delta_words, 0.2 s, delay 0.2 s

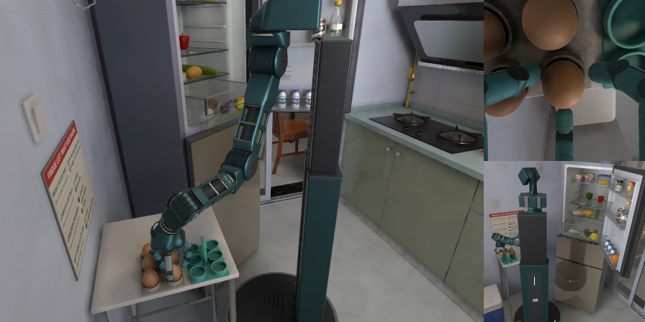R -215 662 682, 0 100 0, 93 0 -38, 51, tips 0 -34 152, 29 17 152, -29 17 152. Base. Camera 1529, -1 42 91, 100 2 0

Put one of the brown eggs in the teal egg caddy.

R down 6 tipaway 0 close 13t500508500i495497500m505497500 B500500500
